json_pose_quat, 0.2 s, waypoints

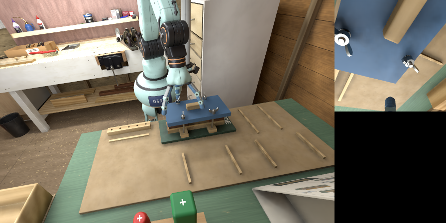R 412 72 159, 17 0 -98, 98 -1 17, 142, tips 0 -82 147, 71 41 146, -71 41 147. Base. Camera 918 -14 522, -79 4 -61, 14 98 -11
{"arm": {"position": [0.412, 0.072, 0.159], "rotation": [0.063, 0.709, 0.700, 0.061], "gripper": 0.142, "thumb": [0.000, -0.082, 0.147], "index": [0.071, 0.041, 0.146], "middle": [-0.071, 0.041, 0.147]}, "base": [0.000, 0.000, 0.000]}

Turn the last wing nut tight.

{"arm": {"position": [0.430, 0.087, 0.158], "rotation": [0.061, 0.710, 0.699, 0.061], "thumb": [0.000, -0.084, 0.146], "middle": [-0.071, 0.041, 0.146]}}
